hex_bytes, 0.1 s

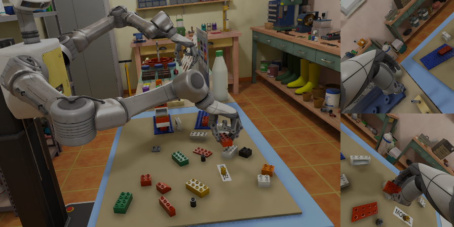R 141 439 837, 1 100 0, 99 -1 14, 25, tips 15 31 133, 27 72 135, 8 73 135, -11 46 61. L 53 292 1371, 0 100 0, -99 0 17, 44, tips 14 -21 134, 26 -81 135, 7 -81 135, -11 -44 71. Base. Camera 520, -4 37 93, 100 9 0

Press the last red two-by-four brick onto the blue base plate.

9318127EE7FC7E6857E6780080080080080080080080080080080080080080080080080080093A800800800800800800800800800800800800800800800
